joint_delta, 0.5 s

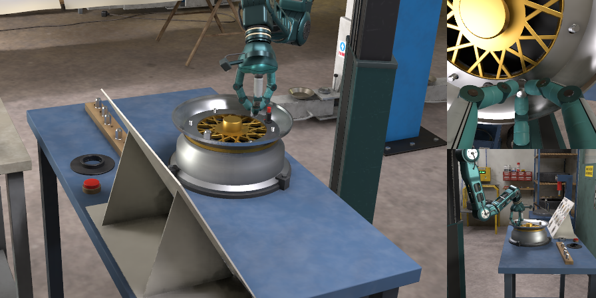R joints -65 7 117 19 -88 156, 205 353 130, -1 -1 -100, 8 -100 1, 10, tips 0 -13 152, 12 7 151, -11 6 151. Torso joints 824. Base. Camera 265 2001 813, 1 -90 -44, -100 -3 4

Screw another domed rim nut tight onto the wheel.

R518519499573442400505t500497500i503502500m497502500 B500500500
